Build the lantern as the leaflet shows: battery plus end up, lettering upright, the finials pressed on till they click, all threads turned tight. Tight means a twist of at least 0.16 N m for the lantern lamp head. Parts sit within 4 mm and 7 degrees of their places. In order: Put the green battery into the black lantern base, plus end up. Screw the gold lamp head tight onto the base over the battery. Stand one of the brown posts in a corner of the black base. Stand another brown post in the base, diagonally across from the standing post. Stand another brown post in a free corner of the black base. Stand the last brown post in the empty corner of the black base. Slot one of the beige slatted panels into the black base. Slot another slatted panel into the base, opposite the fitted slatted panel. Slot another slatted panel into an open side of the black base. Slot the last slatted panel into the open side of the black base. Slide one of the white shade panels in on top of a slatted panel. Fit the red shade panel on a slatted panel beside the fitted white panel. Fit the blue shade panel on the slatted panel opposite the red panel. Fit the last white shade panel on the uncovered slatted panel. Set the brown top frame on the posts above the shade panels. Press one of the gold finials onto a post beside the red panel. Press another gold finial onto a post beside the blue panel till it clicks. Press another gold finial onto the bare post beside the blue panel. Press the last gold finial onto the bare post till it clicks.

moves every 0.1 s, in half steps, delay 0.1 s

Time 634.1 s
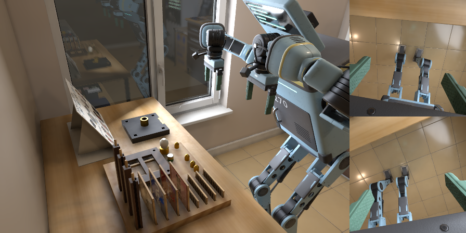C529 R543622540501600500469500595110e548580615 L573610461500600501469499595110e604566392

hold
R500492500e492512497 L500494500e494508497
R500476500e483526491 L501476501499500501500e484510501
R500458500500500503500e479530484 L501458501e482506501
R501448501e482520479 L503446500e486494506
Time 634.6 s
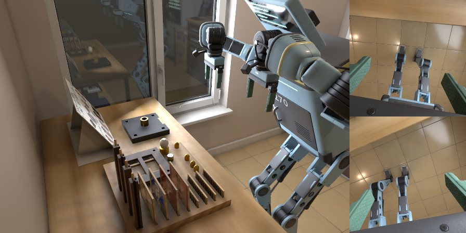C529 R543617540500600500469500595110e545585613 L574605461499600500469500595110e601568392

R503452500e492504483 L503452500501500501500e494484506
R503458500500500500500e496496484 L501458501e497482506
R500462500e500496486 L500462500e499482507
R499472501e503500486 L499472499499500499500e500488508
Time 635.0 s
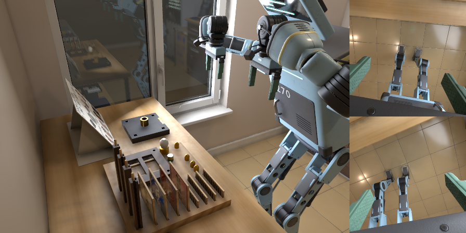C529 R543607540499600500469500595110e543585610 L574594461499600501469499595110e601564393

R497484500501500499500e510492493 L496484499500500497500e501492507
R497502497501500496500e509498497 L496500499e497510506
L499508499500500497500
hold
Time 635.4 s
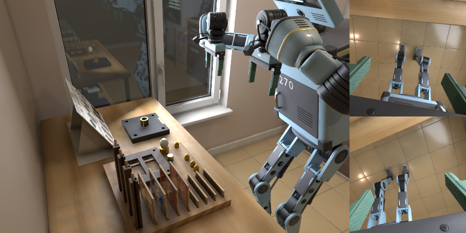C529 R543606540501600500469500595110e545584609 L573593461501600501469499595110e600565394

hold
R501496501
B501499499
B505496493
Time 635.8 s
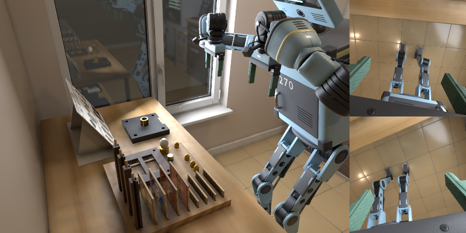C529 R543605540501600500469500595110e545584609 L573593461501600501469500595110e600565394

B511490484
B518483474
B524476465
L494500506 B530470457
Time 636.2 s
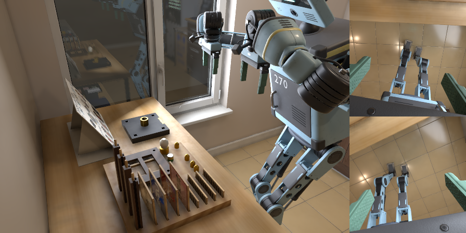C529 R537605551500600501476500597110e543584620 L562593471500600501476499597110e583565402

B533467452
B535464448
B536464446
B536464446
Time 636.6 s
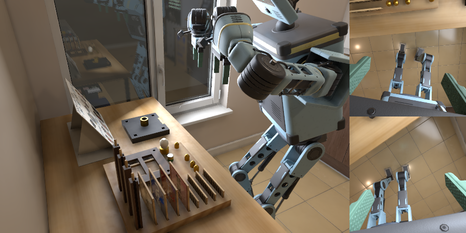C529 R525605578501600500491500600110e542584645 L537593495501600500491500600110e548565424

B535465448
B532468453
B528472459
B522478467
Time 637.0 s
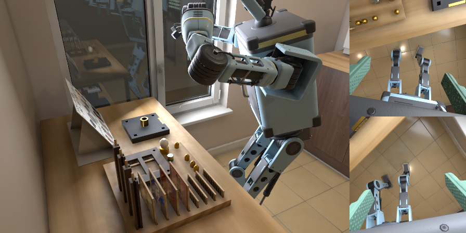C529 R517606605501600500505500600110e545584668 L517593521501600500506500600110e519565449

B516484476
B510491486
hold
hold
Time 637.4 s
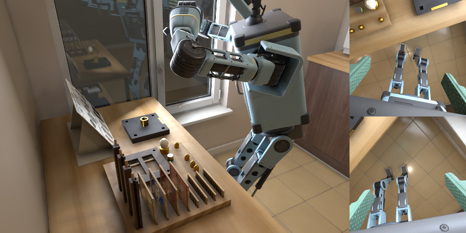C529 R516606615501600500510500599110e546584676 L512593531501600500511500599110e510565458

hold
hold
hold
hold
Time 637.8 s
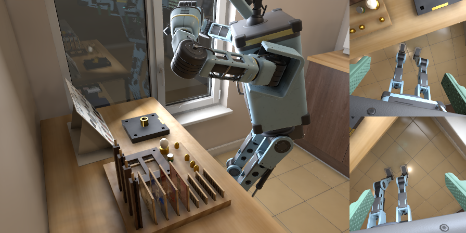C529 R517605613501600500510500599110e546584676 L513593529501600500510500599110e510564457

hold
hold
R524500513e528484520 L492528477500494500460e514492463
R548500529e556468540 L481560452500486500460e532494432
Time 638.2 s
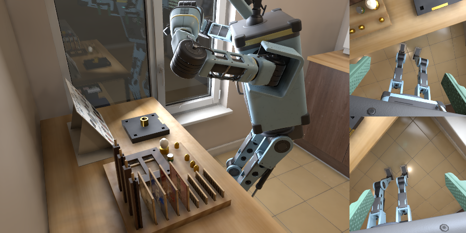C529 R517605614501600500510500600110e546584676 L512594529501600500510499599110e510565458

R563500539e579466549 L475582432500480500460e535520418
R569500539e584472546 L474594422499476501460e533548420
R559500535e572484536 L471600419499476501470e538558421
R542502526 L468602419500476500500e543560424
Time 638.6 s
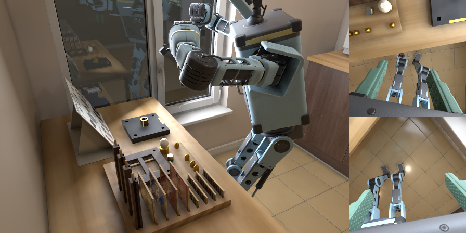C529 R532606623500600500510500599110e565577687 L506615512501600500492500600047e519572438

R522500514 L468602419500476500500e547556431
L471600419499476501500e550550440
L471602419499476501500e551554444
L468600419500476503500
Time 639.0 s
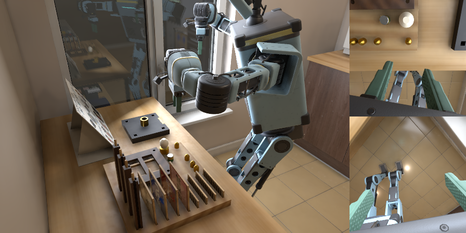C529 R535605625501600500510500599110e569577689 L500637495500600500474500597046e530584424

L471600419500476500500
L472590426499478501500
L478574440499484501500
L485554456499488501500
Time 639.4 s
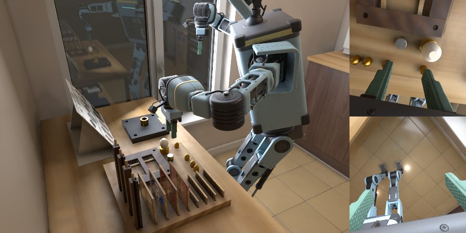C529 R535605625501600500510500599110e568577689 L495655481500600500461500592046e537590419

L492528477
L497508494501498501500
hold
hold
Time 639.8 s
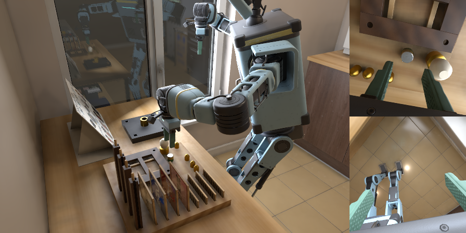C529 R535606625501600500510500599110e568577689 L493660477499600500457500590046e540592417

hold
L500500500
L501514501
L504538501500498497500
L506556500
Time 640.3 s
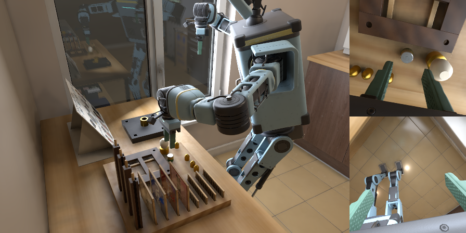C529 R535606625501600500510500599110e568577689 L494664477500600500456500590046e539593417

L503560500500498500500
L501558499e493514507
L500552500
L497534500
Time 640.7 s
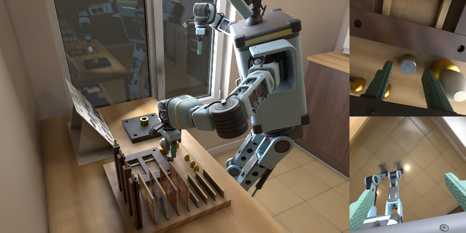C529 R535606625501600500510500599110e568577689 L494676477501600500455500590046e538597419

L500518500
hold
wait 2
L500498500500500500460
L500498500500500500460
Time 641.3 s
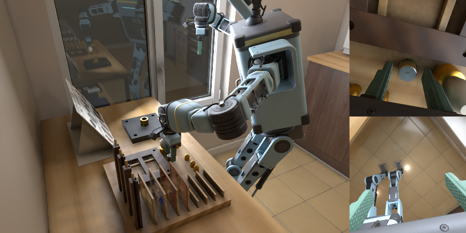C529 R535606625501600500510500599110e568577689 L494678477500600500456500590046e538598419

L500500500500500500460
L501500499500500500468
hold
hold
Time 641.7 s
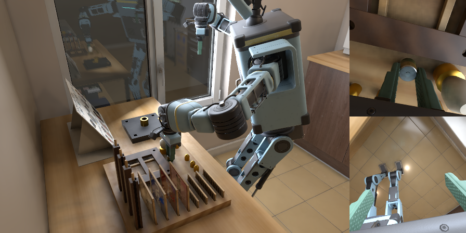C529 R535606625501600500510500599110e568577689 L494678477500600500456500590024e538598419

L499480501
L499446501
L499408501
L500384503
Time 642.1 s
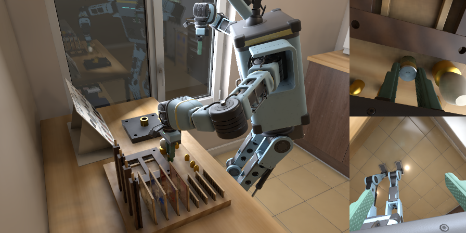C529 R535606625501600500510500599110e568577689 L494670477500600500456500590024e539594417

L493382521e490460504
L477396551e457466528
L460430582e427478557
L451472604e413496577
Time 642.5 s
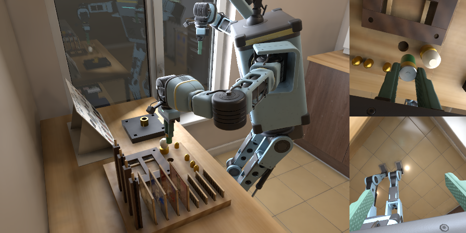C529 R535605625501600500510500599110e568577689 L492649481500600500456500590024e536588419

L445500615e413504591
L447520617e418512600
L445524615e430514605
L447526614e441516608
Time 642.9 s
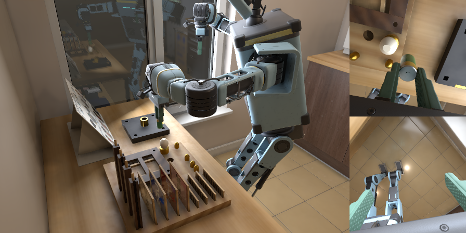C529 R535606625501600500510500599110e568577689 L479647508501600500456501590024e514590444

L447528617e449516614
L445530615500500503500e458516620
L445526613e469514623
L447526611e479514627
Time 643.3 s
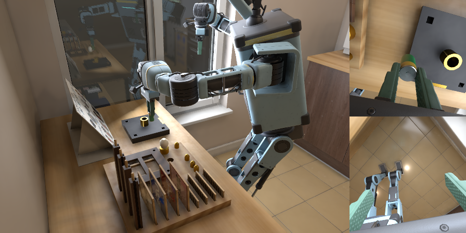C529 R535606625501600500510500599110e568577689 L467653533501600500456501590024e504593470

L457528593
L470528563
L481520535
L491512511
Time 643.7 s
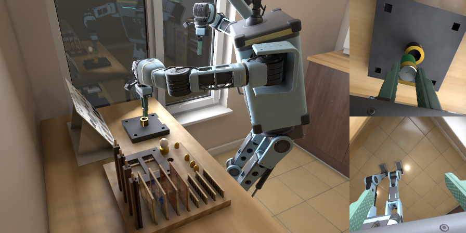C529 R535606625501600500510500599110e568577689 L459659551500600500456501590024e503596489

hold
hold
hold
L499502499
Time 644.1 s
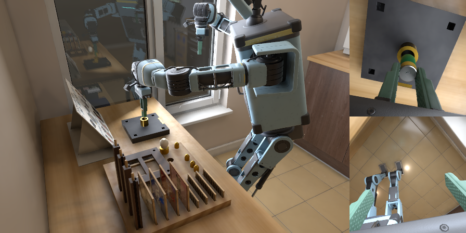C529 R535606625501600500510500599110e568577689 L459660551500600500456500590024e503596489

L497504497
L496508496
L497510497
L500510500
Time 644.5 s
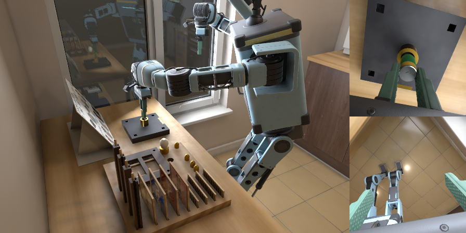C529 R535606625501600500510500599110e568577689 L458661550500600500456500590024e503597489

L501510501
L500512500
L500512500
L500510500
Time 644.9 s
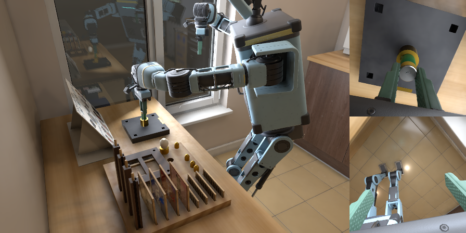C529 R535606625501600500510500599110e568577689 L458663551500600500456500590024e503598489

L500510500
L501512499
L501512499
L499512499
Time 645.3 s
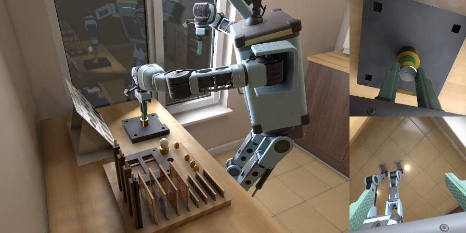C529 R535606625501600500510500599110e568577689 L459666551500600500456500590024e504600490

L497510500
L500510500
L500512500
L500512500
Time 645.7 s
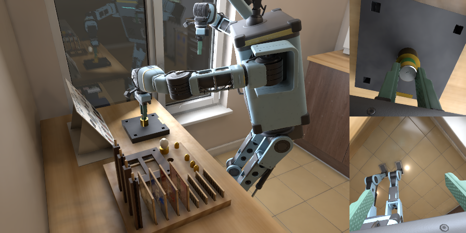C529 R535606625501600500510500599110e568577689 L458668551500600500456500590024e504601490

L500512500
L500510500
L500510500
L500510500
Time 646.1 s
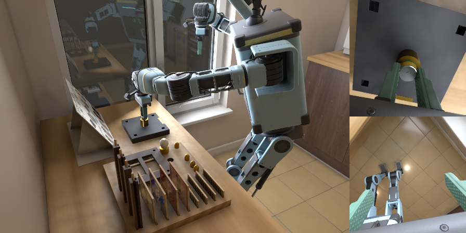C529 R535606625501600500510500599110e568577689 L458671550500600500456500590024e504602491

L500512500
hold
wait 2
L500500500
hold
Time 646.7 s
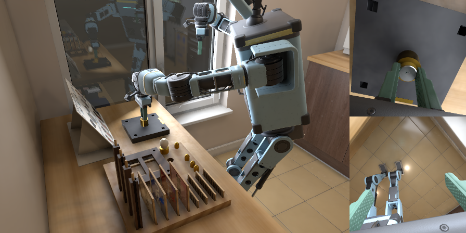C529 R535606625501600500510500599110e568577689 L458672550500600500456500590024e505603491

hold
hold
L500500500500500500533
hold
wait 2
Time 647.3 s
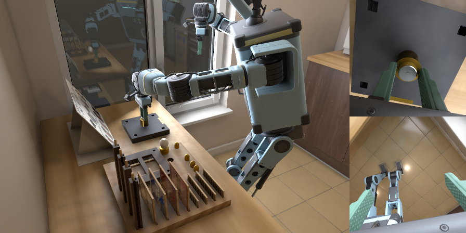C529 R535606625501600500510500599110e568577689 L458672550500600500456500590049e505603491

hold
hold
L501490499
L503458494
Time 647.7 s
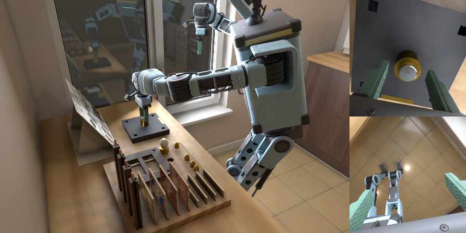C529 R535606625501600500510500599110e568577689 L458672550500600500456500590057e504603490

L510436476500496500500
L530446437500492500500
L548474400500488500500e508484377
L553488380501484499500e521488364
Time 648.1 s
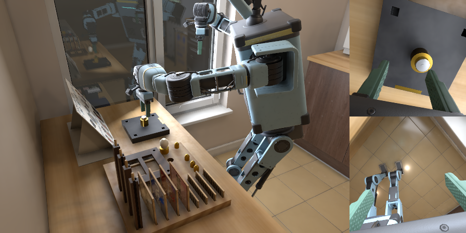C529 R535606625501600500510500599110e568577689 L464661538499600500451500587057e504598473

L558492376500484497500e534492366
L559496378500484497500e545496372
L559496378499484499500e556494378
L556496380500486500500e565490386
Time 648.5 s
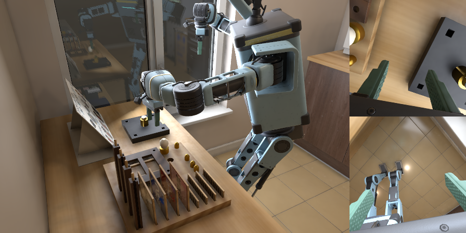C529 R535606625501600500510500599110e568577689 L477659512500600500441500581057e514596445

L555498385501486499500
L545498409500488497500
L530496437499492499500
L514498469499496499500
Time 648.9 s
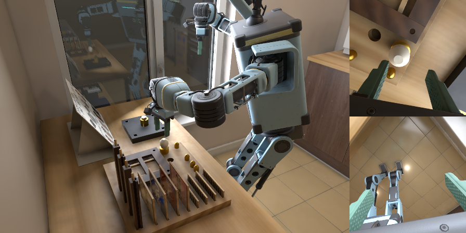C529 R535605625501600500510500599110e568577689 L486658492500600500434500576057e527594428

hold
hold
hold
L500532500
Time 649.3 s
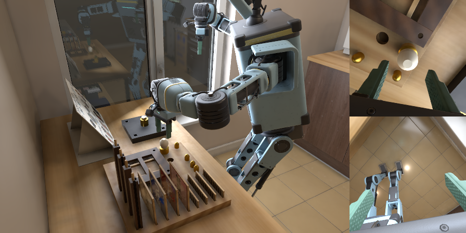C529 R535606625501600500510500599110e568577689 L487658491500600500434500575057e528594427

L500562500
L501574499
L499568499e499522507
L500564500e497520508
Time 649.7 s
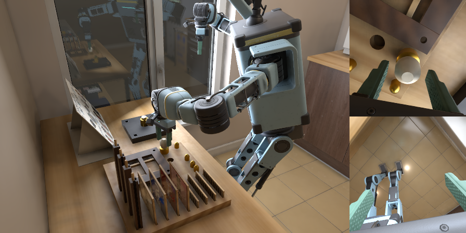C529 R535606625501600500510500599110e568577689 L487673491501600500434500575057e527600428

L500554500e497520508
L500532500
hold
L500500500
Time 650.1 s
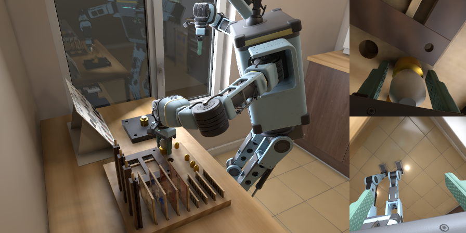C529 R535606625501600500510500599110e568577689 L487680491501600500434500575057e527603430

hold
L500500500500500500460
L500500500500500500460
L500500500500500500460
L500500500500500500490
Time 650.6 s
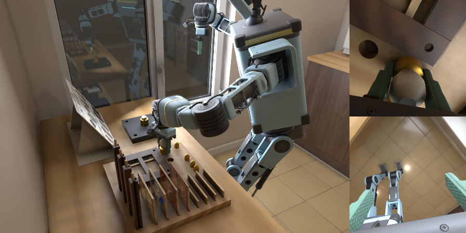C529 R535606625501600500510500599110e568577689 L487680491500600500434500575040e527603430

L500494500500500500490
L500462500500500500490
L496428507500498500500
L484412535500488500500
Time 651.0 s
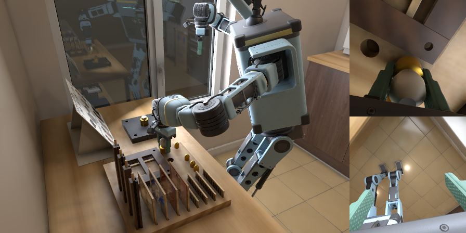C529 R535606625501600500510500599110e568577689 L487677491500600500434500575040e527602429

L470418566500476500500
L455444594500466500500e438484574
L448472610500460500500e433492597
L445488615500458500500e438502608
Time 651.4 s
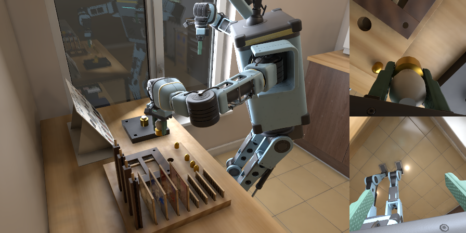C529 R535605625501600500510500599110e568577689 L481661504500600500423500564040e519597438

L445492615501458501500e447506614
L445492618500458503500e455504620
L447494617500458503500e465502624
L447498614500460503500e476502627
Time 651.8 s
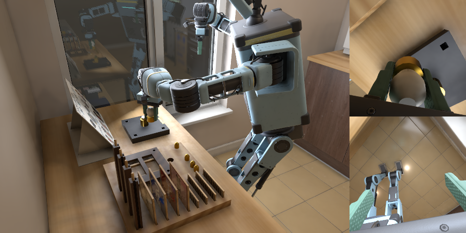C529 R535606625501600500510500599110e568577689 L467659532501600500405501533040e505597469

L450504603500462503500e488502622
L467526569501474501500e496512588
L483542531501488501500
L494532506
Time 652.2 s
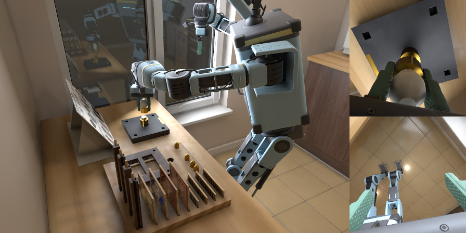C529 R535606625501600500510500599110e568577689 L459662550501600500401501510040e504600489

L499512499
hold
hold
hold
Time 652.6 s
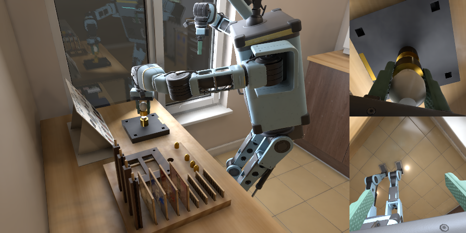C529 R535605625501600500510500599110e568577689 L458665550500600501400500510040e504601489

hold
L500502500
L499506501
L499508501
L500510500
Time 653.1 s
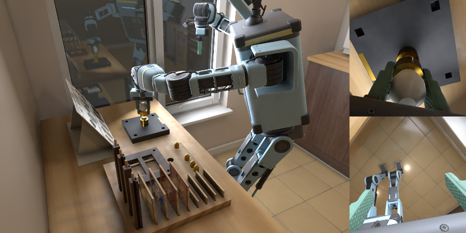C529 R535606625501600500510500599110e568577689 L458665550500600501400500510040e504601489

L500512500
L500512500
L500510500
L500510500
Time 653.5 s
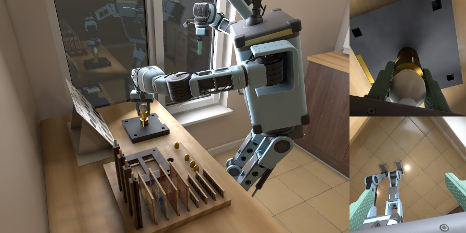C529 R535606625501600500510500599110e568577689 L458668550500600501400500510040e504602490

L500510500
L500510500
L500510500
hold
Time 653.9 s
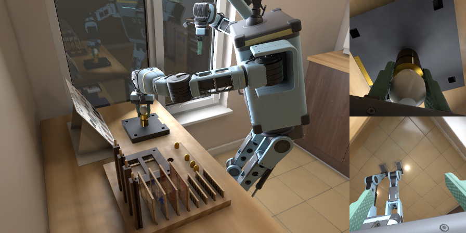C529 R535606625501600500510500599110e568577689 L458670551500600501400500510040e505603490

L500500500
hold
hold
hold
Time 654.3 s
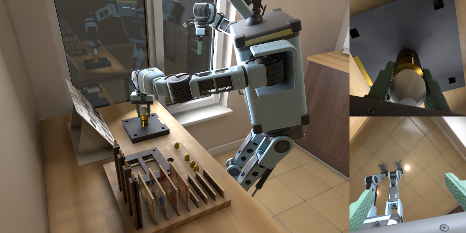C529 R535606625501600500510500599110e568577689 L458670551500600501400500510040e505604490

hold
hold
L501502499500546500500
L501502499500592500500
L500504500500612500500
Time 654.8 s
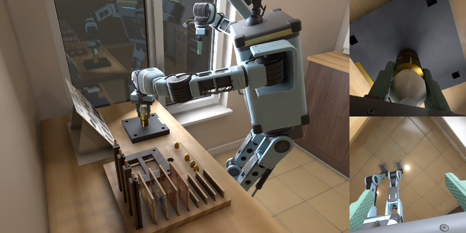C529 R535606625501600500510500599110e568577689 L458670551500600501405500532040e505604490

L500504500500612500500e499492501
L500504500500612500500
L500504500499614499500
L500504500499612499500
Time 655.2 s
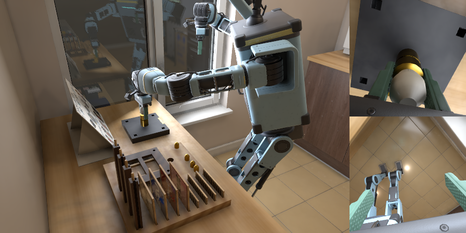C529 R535606625501600500510500599110e568577689 L458670551500600501470499595040e504602490

L500504500499612499500e497494500
L500504500499612499500
L500502500497612500500
L500502500497612500500
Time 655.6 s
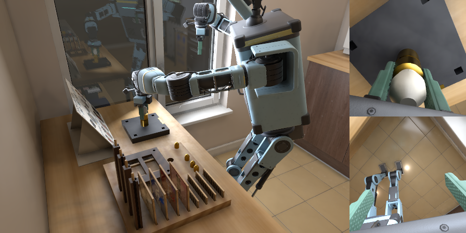C529 R535606625501600500510500599110e568577689 L458670550500600501551499586040e504602489

L500502500497612500500e500492506
L500502500497614500500
L500502500497614500500
L500502500497614500500
